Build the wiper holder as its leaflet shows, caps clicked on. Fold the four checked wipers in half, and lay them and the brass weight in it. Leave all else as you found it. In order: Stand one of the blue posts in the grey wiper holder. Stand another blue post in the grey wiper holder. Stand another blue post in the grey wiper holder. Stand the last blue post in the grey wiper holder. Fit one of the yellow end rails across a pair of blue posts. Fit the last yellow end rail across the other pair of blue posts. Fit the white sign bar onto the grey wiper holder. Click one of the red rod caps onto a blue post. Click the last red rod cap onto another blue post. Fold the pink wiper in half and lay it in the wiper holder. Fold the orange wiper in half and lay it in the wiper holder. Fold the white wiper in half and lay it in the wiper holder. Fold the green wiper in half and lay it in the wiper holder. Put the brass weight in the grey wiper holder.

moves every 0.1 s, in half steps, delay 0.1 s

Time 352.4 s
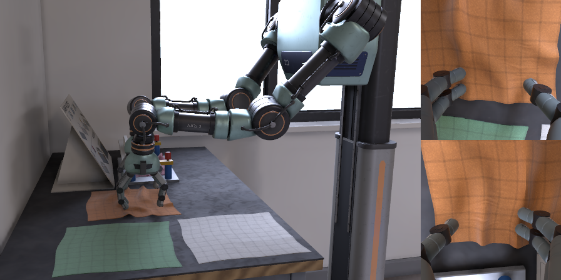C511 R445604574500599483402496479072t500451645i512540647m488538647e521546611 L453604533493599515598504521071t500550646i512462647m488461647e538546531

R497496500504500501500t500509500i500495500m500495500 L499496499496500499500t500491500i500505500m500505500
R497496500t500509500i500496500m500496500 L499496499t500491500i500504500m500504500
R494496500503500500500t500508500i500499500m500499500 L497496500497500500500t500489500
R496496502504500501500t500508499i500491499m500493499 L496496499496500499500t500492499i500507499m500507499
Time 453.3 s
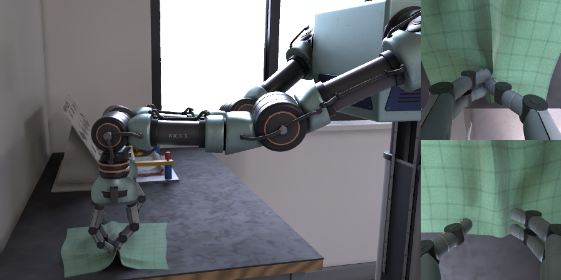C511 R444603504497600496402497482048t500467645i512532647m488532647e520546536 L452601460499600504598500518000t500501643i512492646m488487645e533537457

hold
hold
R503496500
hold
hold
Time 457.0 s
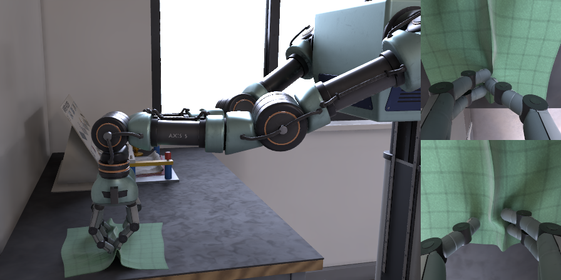C511 R443608502498600495402497481030t500478646i512520647m488529647e518543536 L452601460499600504598500518000t500501643i512492646m488487645e533537457

R507502501t500505500i500494500
Rt500506500i500494500
Rt500506500i500494500m500499500
Rt500506500i500494500
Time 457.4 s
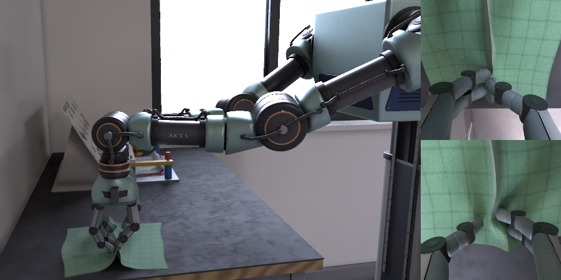C511 R444608502499600496402498481022t500482646i512513647m488529647e518543536 L452601460499600504598500518000t500501643i512492646m488487645e533537457

Rt500507499i500494499
Rt500507499i500494500
Rt500508499i500494500
Rt500507499i500495500
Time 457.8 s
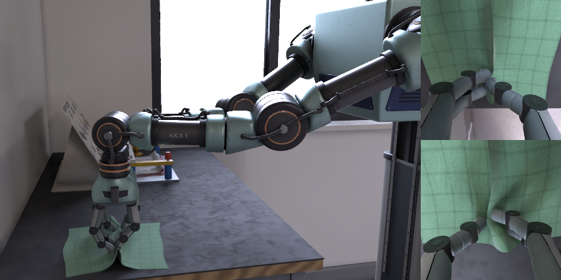C511 R444608502500600496402499481014t500487646i512508647m488529647e518543536 L452601460499600504598500518000t500501643i512492646m488487645e533536457

R503500503t500507499i500494499
R504502501t500505498i500496498m500497499
Rt500509496i500492497m500493499
R504502501t500512494i500489495m500490498
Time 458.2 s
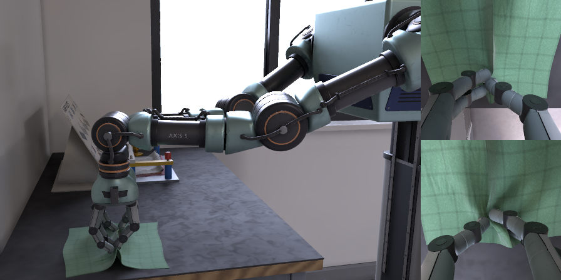C511 R443607502499600495402498481009t500490646i512506647m488527646e518543536 L452601460499600504598500518000t500501643i512492646m488487645e533537457

hold
hold
Rm500497499
Rt500511495
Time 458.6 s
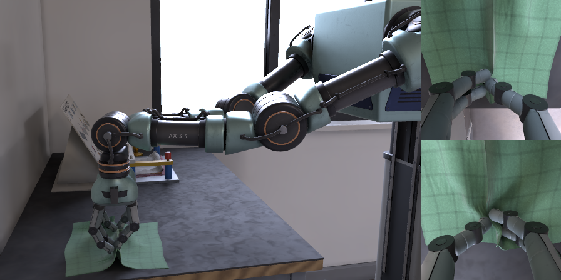C511 R443607502499600495402498481004t500492645i512506647m488520645e518543536 L452601460499600504598500518000t500501643i512492646m488487645e533537457

hold
hold
hold
R506498502 L503496500
R506494502 L503494500
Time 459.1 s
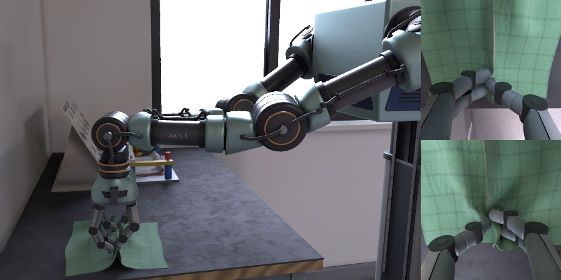C511 R443607502499600495402498481003t500493645i512506647m488519645e518543536 L452601460499600504598500518000t500501643i512492646m488487645e533537457

R504488501 L503492500
R504482501i500488495 L506490500
R504478501m500499500 L506490500
R504476501 L504490501
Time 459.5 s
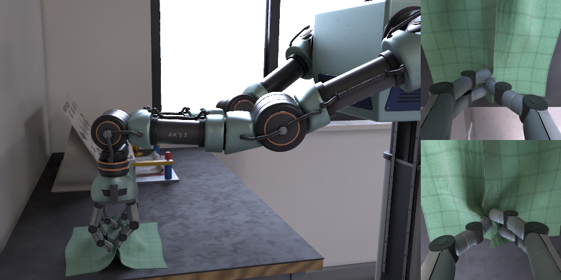C511 R444605502499600495402498481002t500493645i512506647m488518644e518544536 L452600460499600504598500518000t500501643i512492646m488487645e533537457

R501476501 L503490500
R501476501 L503490500
R501476501 L503490500
R503478500 L504490501
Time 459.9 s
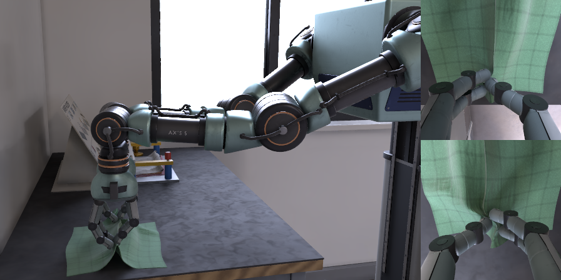C511 R444601502499600495402498481002t500493645i512506647m488518644e518544535 L452599460499600504598500518000t500501643i512492646m488487645e533537457

R503482500 L504490501
R503486500
hold
hold
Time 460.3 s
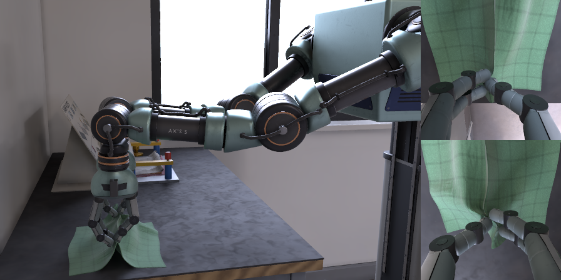C511 R444598502499600495402498481002t500493645i512506647m488518644e518543535 L452598460499600504598500518000t500501643i512492646m488487645e533537458

hold
hold
R504488501499498501500 L506486500501498501500
R504476501497498503500 L504476498503498503500
R503464500495498503500 L504466498503498505500
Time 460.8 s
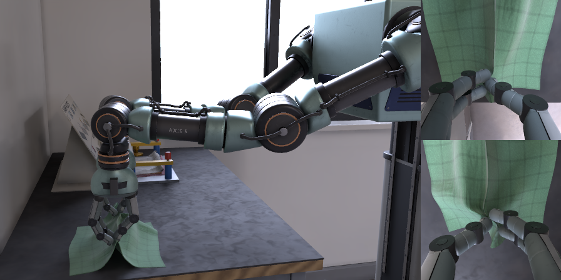C511 R444596502499600495402498480002t500493645i512506647m488518644e518543535 L452596460498600505598501518000t500501643i512492646m488487645e533537458

R501458499493498502500 L504456498503498505500
R500450500493498502500 L506450500505498507500
R500446500492498503500 L504446498506498508500
R500446500493498505500 L503446497506498508500
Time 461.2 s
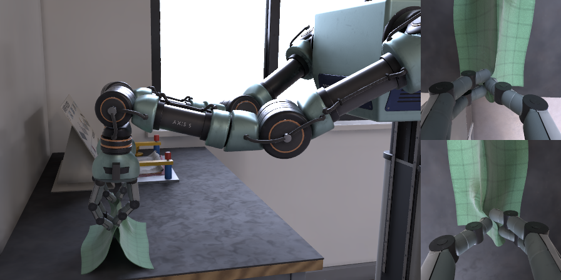C511 R443588502497599490402495479002t500493645i512506647m488518644e519544535 L452588460494600508598505520000t500501643i512492646m488487645e535540458

R500446497493498505500 L501444496505498507500
R498444496493498505500 L501446496505498507500
R498446496495498506500 L498446496503498508500
R496444496495498509500 L497446495502498510500
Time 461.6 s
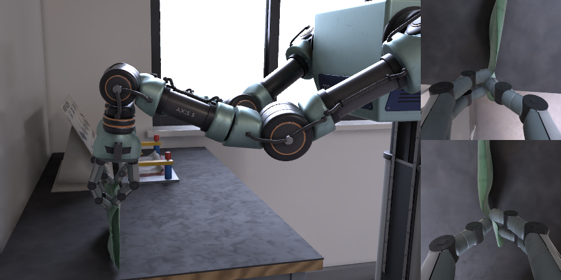C511 R443577501494599485403490478001t500493645i512506647m488518644e518544535 L452577459488599511597509522000t500501643i512492646m488487645e535541458

R495446493495498509500 L497446495499498510500
R493446493496498507500 L497446495499500510500
R493446493496498507500 L497446495501500508500
R494444495495498509500 L495446493501500508500
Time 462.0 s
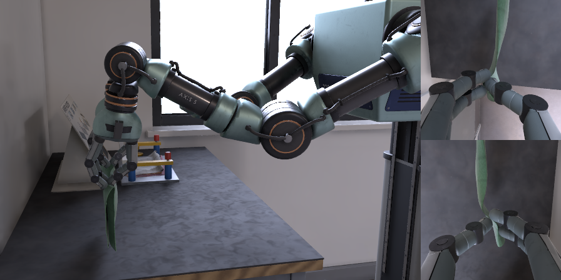C511 R441566500488598482404484477001t500493645i512506647m488518644e517541535 L450566458481598511596516522000t500501643i512492646m488487645e535540458

R494446495495498509500 L497446495501498508500
R494450495496498507500 L497450495501498508500
R496454496496498507500 L497454495501500508500
R497462497 L497462495499500507500
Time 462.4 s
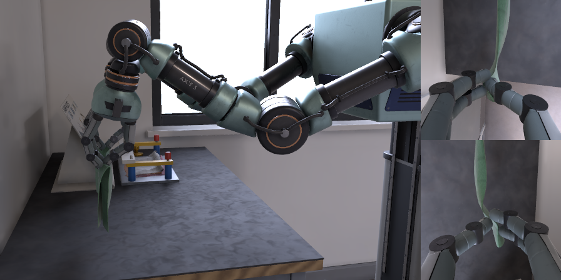C511 R439556498483596479405478477001t500493645i512506647m488518644e515538534 L449556457475596511595522523000t500501643i512492646m488487645e533538457

R500472497496500504500 L500470497500500506500
R500484497 L500484500
hold
L503498500
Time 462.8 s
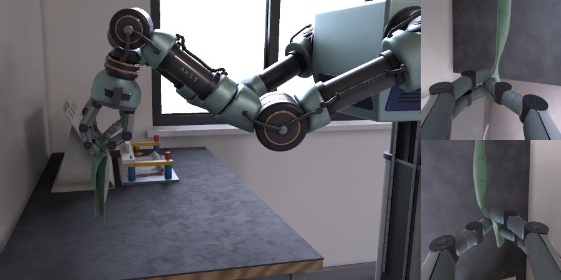C511 R438551498480595477406475477001t500493645i512506647m488518644e514537534 L448551456472595512594525523000t500501643i512492646m488487645e533536456

hold
hold
hold
L501498501
hold
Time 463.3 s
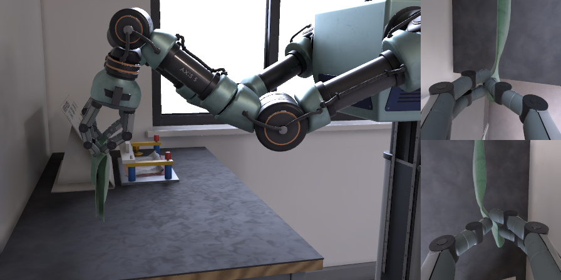C511 R438551498480595477406475477001t500493645i512506647m488518644e514536534 L448551456472595512594525523000t500501643i512492646m488487645e533536456

hold
L503498500
hold
hold
hold
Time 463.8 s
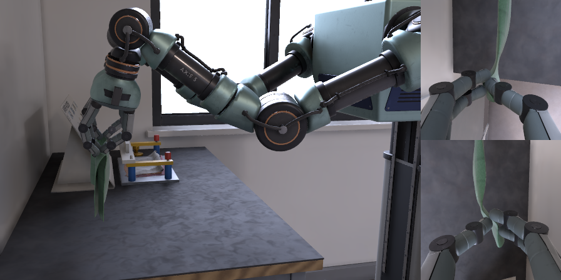C511 R438551498480595477406475477001t500493645i512506647m488518644e514536534 L448551456472595512594525523000t500501643i512492646m488487645e532536456

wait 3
B500498500
B498494500
B496487500
B494480500
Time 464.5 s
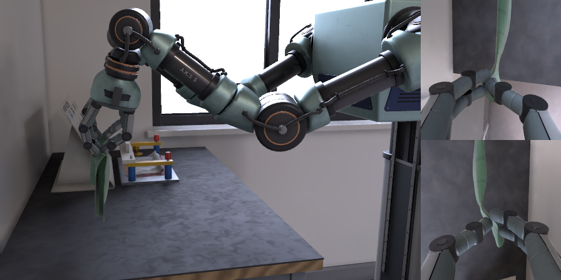C511 R438551499481595477406475477001t500493645i512506647m488518644e514536535 L448551457472595512594524523000t500501643i512492646m488487645e532536457

B492474499
B490467499
B488461499
B486454499
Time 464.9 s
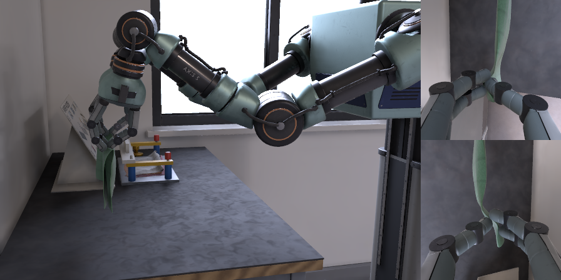C511 R439551511480595477406475477001t500493645i512506647m488518644e515536545 L449551470472595512594524523000t500501643i512492646m488487645e533536468

B485450499
R503496505 B483445499
B482441499
B480436499
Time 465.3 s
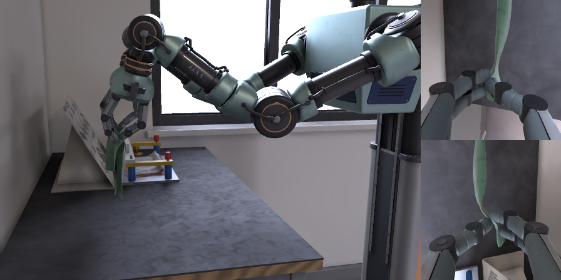C511 R441551534480595477406475477001t500493645i512506647m488518644e517536566 L451551492472595512594524523000t500501643i512492646m488487645e535536489

B480432499
B479430499
B479429498
B478427498
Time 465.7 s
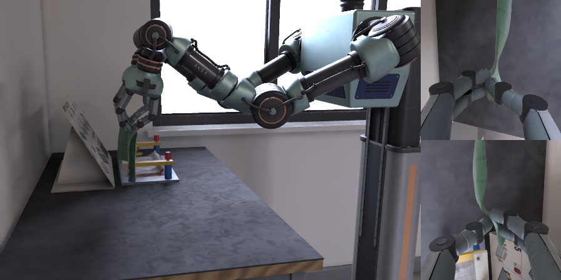C511 R443551564480595477406475478001t500493645i512506647m488518644e519536595 L453551522472595512594525522000t500501643i512492646m488487645e537536518

B478427498
B477427499
B477426499
B478427499
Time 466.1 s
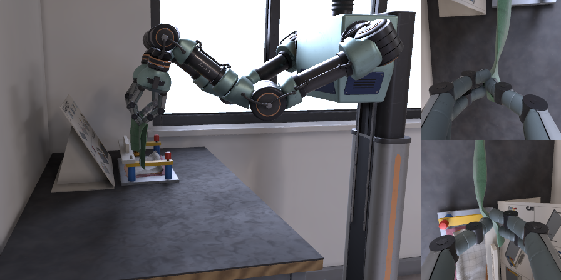C511 R445551595480595477406475478001t500493645i512506647m488518644e522536627 L455551554473595512594524522000t500501643i512492646m488487645e539536549

B479430498
B479432498
B481437499
B482440499
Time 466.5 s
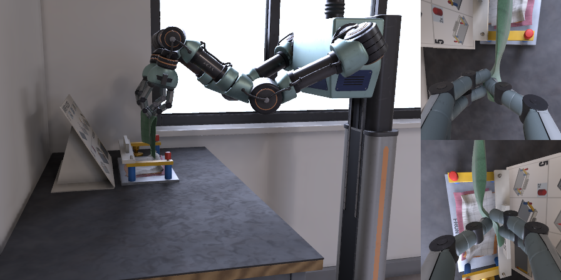C511 R448551627480595477406475479001t500493645i512506647m488518644e524536657 L457551585473595512595524521000t500501643i512492646m488487645e541536580

B483445499
B484448499
B486454499
B488460499
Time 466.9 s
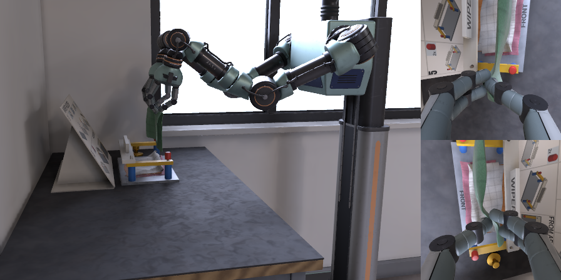C511 R450551650480595477406475479001t500493645i512506647m488518644e526536682 L459551608473595512595525521000t500501643i512492646m488487645e543536604

B490466499
B492474500
B494480500
B496487500
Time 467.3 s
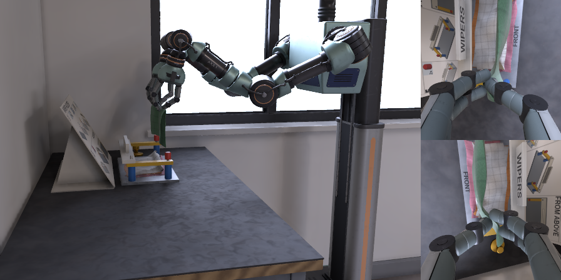C511 R451551664480595477405475479001t500493645i512506647m488518644e528536697 L460551622473595512595525521000t500501643i512492646m488487645e544536619

hold
hold
hold
hold
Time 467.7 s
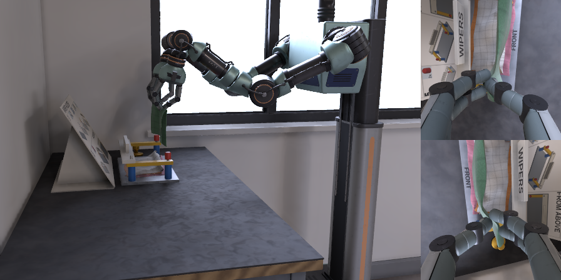C511 R451551667480595477405475479001t500493645i512506647m488518644e528536701 L460551625473595512595525521000t500501643i512492646m488487645e545536623

hold
hold
hold
hold
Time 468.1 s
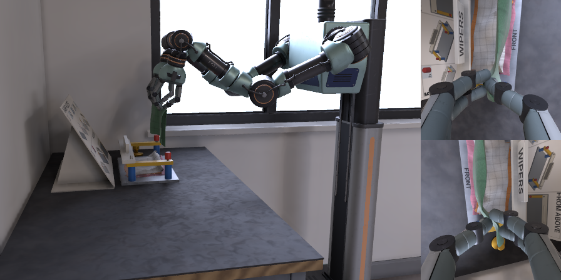C511 R451551666480595477405475479001t500493645i512506647m488518644e528536700 L461551624473595512595525521000t500501643i512492646m488487645e545536623

hold
hold
hold
hold
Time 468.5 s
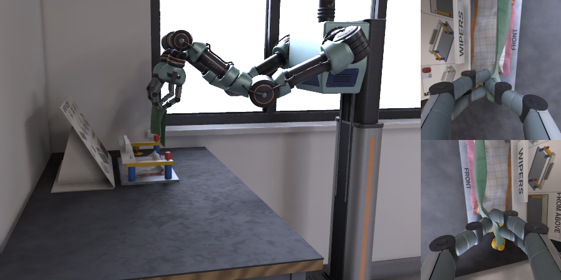C511 R451551666480595477405475479001t500493645i512506647m488518644e528536700 L460551624473595512595524521000t500501643i512492646m488487645e545536623

hold
hold
hold
hold
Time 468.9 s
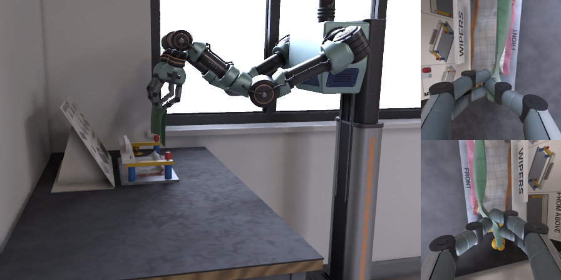C511 R451551666480595477405475479001t500494645i512506647m488518644e528536700 L460551624473595512595525521000t500501643i512492646m488487645e545536623

hold
hold
hold
hold
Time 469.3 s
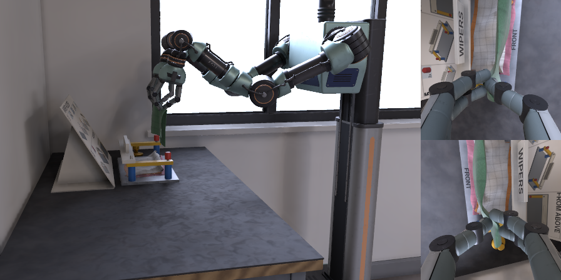C511 R451551666480595477405475479001t500494645i512506647m488518644e528536701 L460551624473595512595525521000t500501643i512492646m488487645e545536623

hold
hold
hold
hold
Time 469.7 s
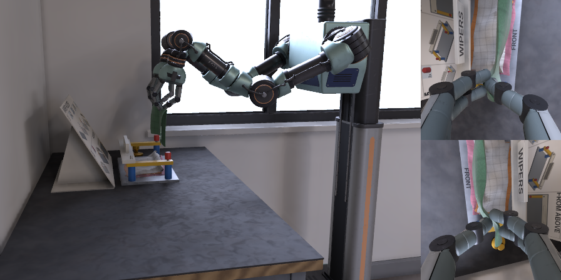C511 R451551666480595477405475479001t500494645i512506647m488518644e528536701 L460551624473595512595525521000t500501643i512492646m488487645e545536623

hold
hold
hold
hold
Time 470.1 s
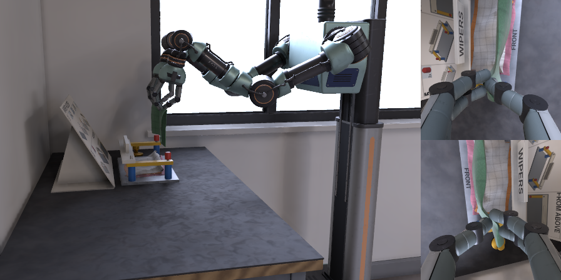C511 R451551666480595477405475479001t500494645i512506647m488518644e528536701 L460551624473595512595524521000t500501643i512492646m488487645e545536623

hold
hold
hold
hold
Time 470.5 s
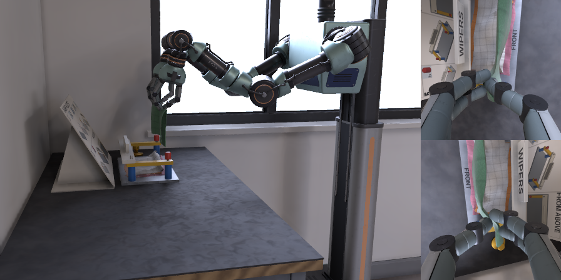C511 R451551666480595477405475479001t500494645i512506647m488518644e528536701 L460551624473595512595524521000t500501643i512492646m488487645e545536623

hold
hold
hold
hold
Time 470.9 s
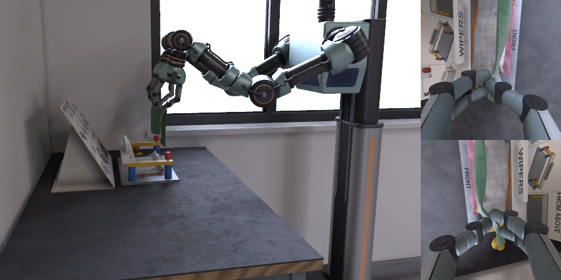C511 R451551666480595477405475479001t500494645i512506647m488518644e528536700 L460551624473595512595524521000t500501643i512492646m488487645e545536623

hold
hold
hold
hold
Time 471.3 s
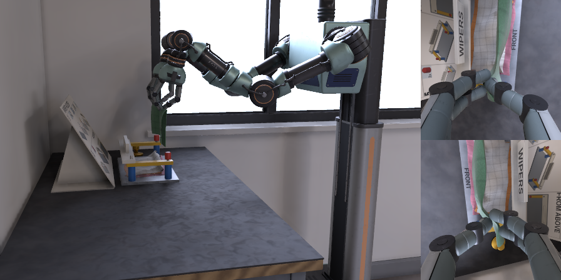C511 R451551666480595477405475479001t500494645i512506647m488518644e528536701 L460551624473595512595524521000t500501643i512492646m488487645e545536623

hold
hold
R496496499500500503500 L496496499500500503500
R487496497499500507500 L487496497499500507500
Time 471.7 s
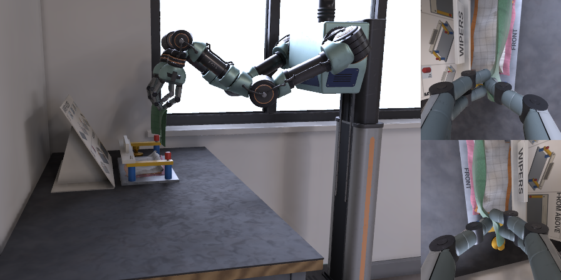C511 R451551666480595477405475479001t500494645i512506647m488518644e528536701 L460551624473595512595525521000t500501643i512492646m488487645e545536623

R478496494498500509500 L478496494496500510500
R473496492498500511500 L473496492497500513500
R465494491495498514500 L467494489497498516500
R464494489497498516500 L465494488497498516500
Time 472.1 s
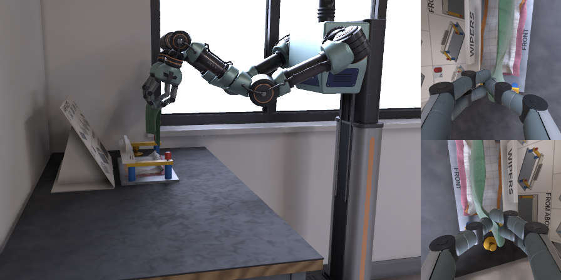C511 R446551665474593476407469479001t500494645i512506647m488518644e527535701 L455550623465593510592532521000t500501643i512492646m488487645e544536622

R462494488497500516500 L464494489497498516500
R462494488495500517500 L463494491497500516500
R464496489495498517500 L464496489495500517500
R463496491497498516500 L462494488497500519500
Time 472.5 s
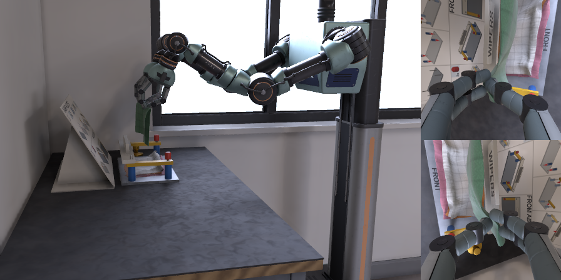C511 R437550662464589473412458480001t500494645i512506647m488518644e526533701 L447550621456589508588542521000t500501643i512492646m488487645e544534621

R462496488497500516500 L462496488495498517500
R461496490495500517500 L461496490497498516500
R463498491495500517500 L463500491497500516500
R463500491497500516500 L463500491497500516500
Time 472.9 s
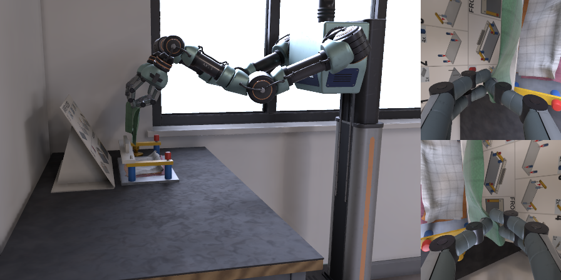C511 R428549660454584471417448480001t500494645i512506647m488518644e525531701 L438549618446584505583552520000t500501643i512492646m488487645e543533620

R463502491497500516500 L463500491495500517500
R463500491497500516500 L463500491497500516500
R464502492495500514500 L465504491497500516500
R467504492495500514500 L470506492497500516500
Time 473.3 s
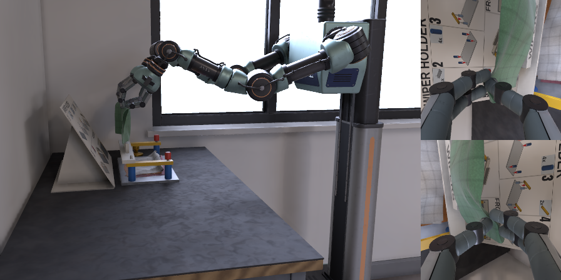C511 R420550658446578469423439481001t500494645i512506648m488518644e524529702 L429550616437578503577561518000t500501643i512492646m488487645e542531619

R473510495497500513500 L476512494497500513500
R483518495498500511500 L484518497498500509500
R491528498 L491528498
R500536500 L501534499
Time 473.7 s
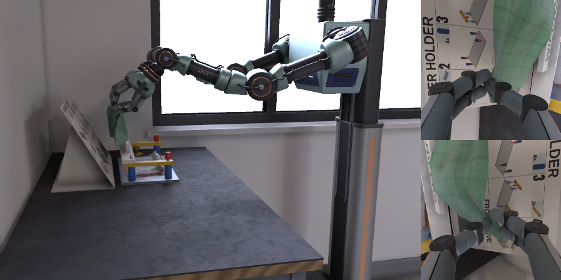C511 R414553656440573467428433483001t500494645i512506648m488518644e523527703 L424553615431573502572567517000t500501643i512492646m488487645e542530618

R506536502 L507538501
R513538503 L513538503
R519534503499500499500 L517534505501500499500
R524534506498500496500 L524534506503500497500
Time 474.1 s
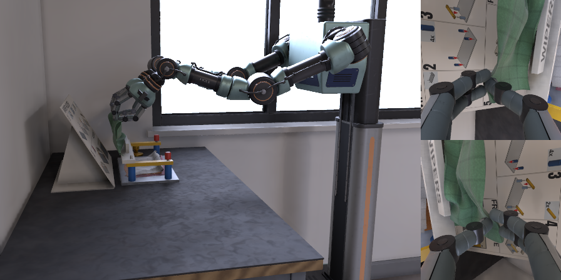C511 R415561657440573467428433483001t500494645i512506648m488518644e524531703 L425561615431573502572567517000t500501643i512492646m488487645e543534618

R529530507500500494500 L527528505503502497500
R530530508500498494500 L532530507501502496500
R532528507501498496500 L532528507502502494500
R530530508501498496500 L532530509502500494500
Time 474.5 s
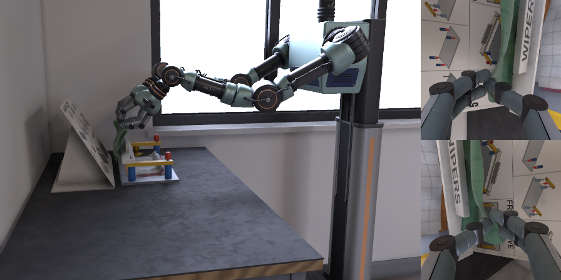C511 R420568658443575466426435483001t500494645i512506648m488518644e528538703 L430568616433575504574565518000t500501643i512492646m488487645e547540619

R530530505500500494500 L529530507504500496500
R529532507500500494500 L529534507502502494500
R526532507500498494500 L524532506502502494500
R526534507501498493500 L524534506
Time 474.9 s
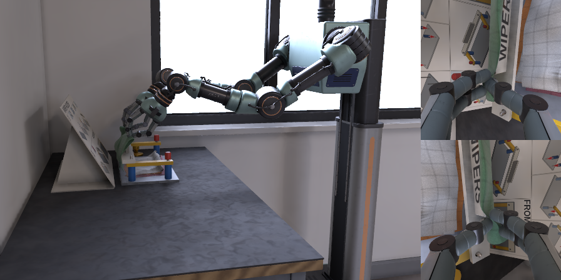C511 R425575659445577466424438482001t500494645i512506648m488518644e532544704 L436575617437577506577562518000t500501643i512492646m488487645e550546620

R523536507501498493500 L523534507504500496500
R524536506500500494500 L524536506502502494500
R523536507500500494500 L523534504502502494500
R522536506498498493500 L523536504502502494500
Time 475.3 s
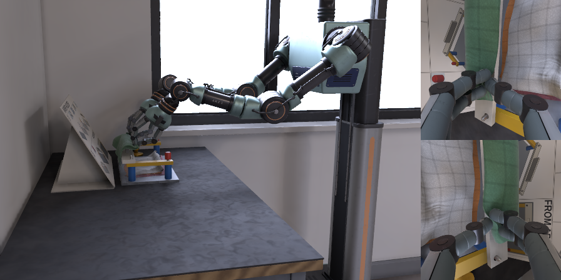C511 R430583660449579466421441481001t500494645i512506648m488518644e535548705 L440583619439579508579559519000t500501643i512492646m488487645e554550621

R520534504498498493500 L520534504504500496500
R519532503500498494500 L517532505504500496500
R516524503501498496500 L516526503502502494500
R511518502501500496500 L511516502
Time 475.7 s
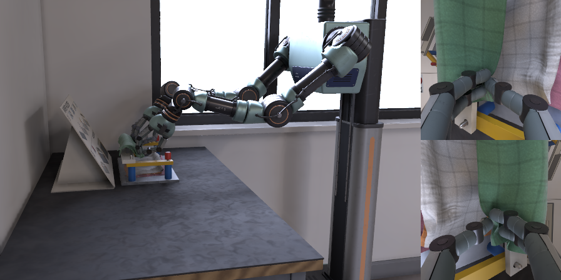C511 R434590661453581465419445481001t500494645i512506648m488518644e537551706 L443590620442581510581555520000t500501643i512492646m488487645e556553621

R507508501500500497500 L507508501501500499500
R504500501
hold
hold
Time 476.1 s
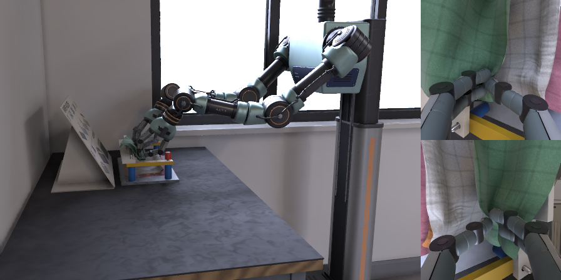C511 R435592661455582465418446480001t500494645i512506648m488518644e537551706 L444592620443582511582554520000t500501643i512492646m488487645e557553621

hold
hold
hold
hold
